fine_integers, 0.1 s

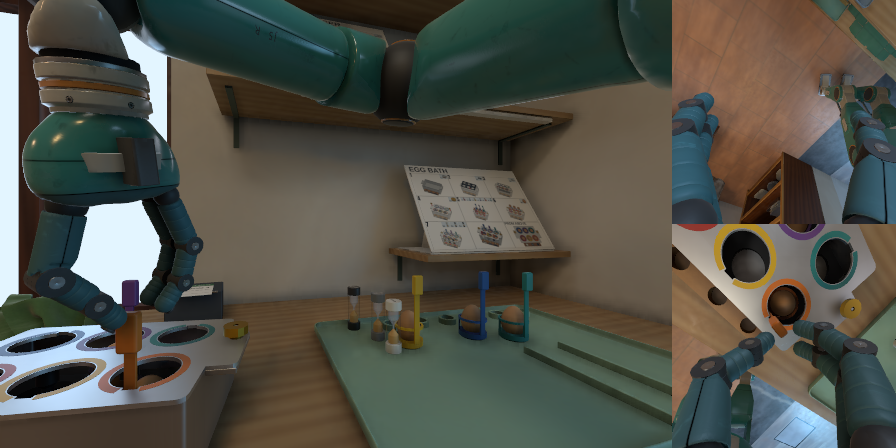R 452 -117 166, 21 -17 -96, 25 -94 22, 17, tips 0 -18 146, 12 17 146, -12 17 146. L 246 471 242, 0 0 -100, 0 -100 0, 126, tips 0 75 145, 12 -74 147, -12 -74 147. Base. Head -46 0. Camera 167 -64 231, 70 -72 0, -72 -70 0
45233,-11699,16554,29039,4066,2691,1729,0,-1785,14561,1152,1652,14630,-1151,1656,14637,24577,47069,24221,31402,-6,44,12610,0,7513,14545,1151,-7403,14656,-1152,-7404,14656,0,0,0,-8017,5

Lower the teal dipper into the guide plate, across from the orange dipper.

43971,-16054,17976,29253,2279,2248,2146,0,-1970,14557,1152,1856,14629,-1151,1911,14639,24561,47039,24235,31404,-6,47,12610,0,7514,14544,1152,-7403,14656,-1151,-7403,14656,1,3,0,-8014,5
